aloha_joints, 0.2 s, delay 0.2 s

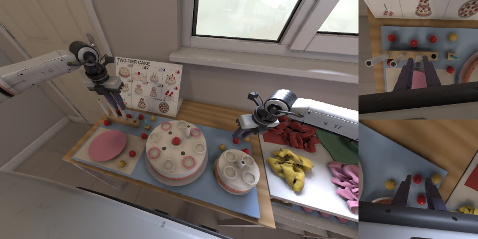R joints 84 40 -98 95 -103 70 -142, 531 -176 72, 20 7 -98, 33 -94 0, 36. L joints 79 69 -76 94 -98 87 -146, 495 420 152, 14 2 -99, 17 -99 0, 25. Torso joints 307. Base. Camera 146 20 554, 64 17 -75, 26 -97 0
[1.373, 1.196, -1.328, 1.641, -1.714, 1.518, -2.542, 0.19, 1.470, 0.700, -1.704, 1.661, -1.802, 1.214, -2.471, 0.28, 0.307, 0.000, 0.000, 0.000]

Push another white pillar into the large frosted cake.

[1.375, 1.196, -1.327, 1.641, -1.713, 1.521, -2.542, 0.00, 1.470, 0.700, -1.704, 1.661, -1.802, 1.214, -2.471, 0.28, 0.307, 0.000, 0.000, -0.001]
